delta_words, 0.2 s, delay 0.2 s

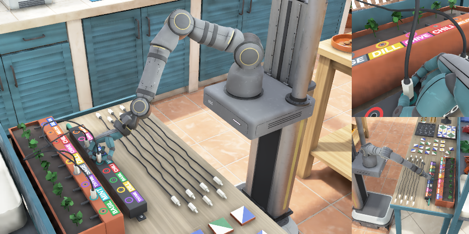R -243 799 976, -14 64 -76, -96 10 25, 10, tips 15 22 91, 15 53 92, 5 37 54. Base. Camera 841, 0 54 84, 100 0 0

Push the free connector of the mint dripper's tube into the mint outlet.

R up 18 near 2 tipaway 1 ccw 3 tipleft 3 close 1t500502500i499503499m500499509 B500500500
